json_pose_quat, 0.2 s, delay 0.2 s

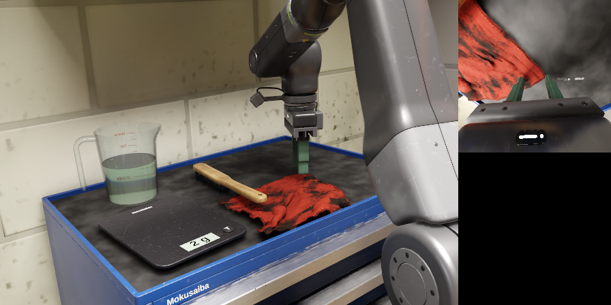R 552 -150 35, 0 0 -100, 91 -40 0, 44. Camera -206 386 343, 86 -42 -28, -45 -89 -6
{"arm": {"position": [0.552, -0.150, 0.035], "rotation": [0.002, -0.838, -0.546, 0.000], "gripper": 0.044}}

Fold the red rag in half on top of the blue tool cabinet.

{"arm": {"position": [0.568, -0.155, 0.024], "rotation": [0.003, -0.894, -0.447, 0.001], "gripper": 0.040}}
